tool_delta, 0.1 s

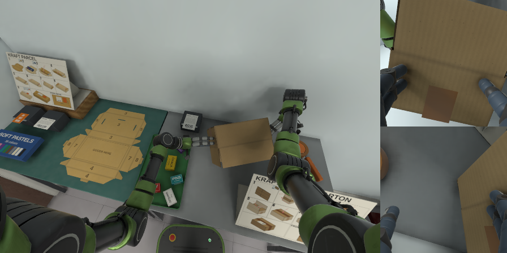R 454 737 489, -25 93 -27, -86 -34 -38, 126, tips 0 -75 145, 12 74 147, -12 71 147. L 96 724 424, 100 3 3, -4 93 37, 105, tips 0 61 146, 12 -60 147, -12 -61 147. Base. Camera 888, 0 81 59, 100 0 0

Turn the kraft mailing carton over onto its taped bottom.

R481499500502494496500t500500500i500500500m500528485 L495507504501485465501t500501500i500500500m500501500 B500500500
